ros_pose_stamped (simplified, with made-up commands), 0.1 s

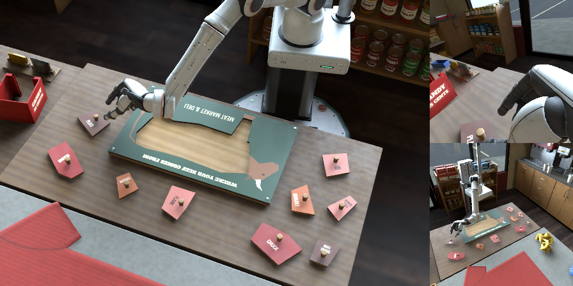R 493 -632 66, 13 -71 -69, -98 -19 1, 27, tips 21 33 177, 21 101 178, 9 61 104, -14 57 94, -31 56 84. Base. Camera 1728 -87 1487, -62 -9 -78, -15 99 1
pose: {position: {x: 0.4927, y: -0.6318, z: 0.0664}, orientation: {x: 0.709, y: -0.585, z: 0.300, w: 0.256}}
gripper: {position: 0.0270}
thumb: {thumb_x: 0.0215, thumb_y: 0.0327, thumb_z: 0.1769}
index: {index_x: 0.0213, index_y: 0.1009, index_z: 0.1784}
middle: {middle_x: 0.0090, middle_y: 0.0611, middle_z: 0.1043}
ring: {ring_x: -0.0137, ring_y: 0.0572, ring_z: 0.0937}
little: {little_x: -0.0307, little_y: 0.0558, little_z: 0.0840}
base: {forward: 0.0000, left: 0.0000, turn_left: 0.000}

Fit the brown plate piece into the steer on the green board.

pose: {position: {x: 0.4964, y: -0.6377, z: 0.0614}, orientation: {x: 0.703, y: -0.587, z: 0.306, w: 0.259}}
gripper: {position: 0.0267}
thumb: {thumb_x: 0.0208, thumb_y: 0.0325, thumb_z: 0.1763}
index: {index_x: 0.0214, index_y: 0.0999, index_z: 0.1783}
middle: {middle_x: 0.0090, middle_y: 0.0617, middle_z: 0.1052}
ring: {ring_x: -0.0138, ring_y: 0.0573, ring_z: 0.0938}
little: {little_x: -0.0301, little_y: 0.0553, little_z: 0.0843}
